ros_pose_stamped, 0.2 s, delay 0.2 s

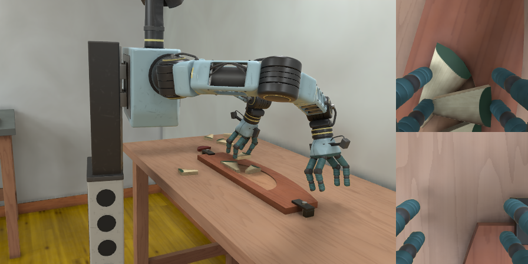R 515 -322 77, 7 -31 -95, -98 -19 -1, 80, tips 19 -48 131, 19 48 131, -19 48 131, -19 -48 131. L 385 58 75, -17 32 -93, 89 45 -1, 56, tips 19 36 131, 19 -36 131, -19 -36 131, -19 37 131. Base. Camera -138 -1192 453, 27 94 -22, 96 -27 3
right_pose: {position: {x: 0.5152, y: -0.3218, z: 0.0765}, orientation: {x: 0.760, y: -0.629, z: 0.127, w: 0.100}}
right_gripper: {position: 0.0798}
right_thumb: {thumb_x: 0.0186, thumb_y: -0.0481, thumb_z: 0.1313}
right_index: {index_x: 0.0186, index_y: 0.0479, index_z: 0.1311}
right_middle: {middle_x: -0.0186, middle_y: 0.0477, middle_z: 0.1310}
right_ring: {ring_x: -0.0186, ring_y: -0.0477, ring_z: 0.1313}
left_pose: {position: {x: 0.3849, y: 0.0582, z: 0.0753}, orientation: {x: -0.514, y: -0.838, z: -0.093, w: 0.157}}
left_gripper: {position: 0.0559}
left_thumb: {thumb_x: 0.0186, thumb_y: 0.0360, thumb_z: 0.1307}
left_index: {index_x: 0.0186, index_y: -0.0362, index_z: 0.1308}
left_middle: {middle_x: -0.0186, middle_y: -0.0365, middle_z: 0.1312}
left_ring: {ring_x: -0.0186, ring_y: 0.0371, ring_z: 0.1309}
base: {forward: 0.0000, left: 0.0000, turn_left: 0.000}

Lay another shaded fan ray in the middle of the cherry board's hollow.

right_pose: {position: {x: 0.5152, y: -0.3780, z: 0.0761}, orientation: {x: 0.736, y: -0.656, z: 0.126, w: 0.106}}
right_gripper: {position: 0.0792}
right_thumb: {thumb_x: 0.0186, thumb_y: -0.0482, thumb_z: 0.1310}
right_index: {index_x: 0.0186, index_y: 0.0474, index_z: 0.1308}
right_middle: {middle_x: -0.0186, middle_y: 0.0480, middle_z: 0.1310}
right_ring: {ring_x: -0.0186, ring_y: -0.0482, ring_z: 0.1308}
left_pose: {position: {x: 0.4248, y: -0.0213, z: 0.0630}, orientation: {x: -0.626, y: -0.759, z: -0.113, w: 0.136}}
left_gripper: {position: 0.0564}
left_thumb: {thumb_x: 0.0186, thumb_y: 0.0362, thumb_z: 0.1308}
left_index: {index_x: 0.0186, index_y: -0.0359, index_z: 0.1310}
left_middle: {middle_x: -0.0186, middle_y: -0.0238, middle_z: 0.1293}
left_ring: {ring_x: -0.0186, ring_y: 0.0247, ring_z: 0.1292}
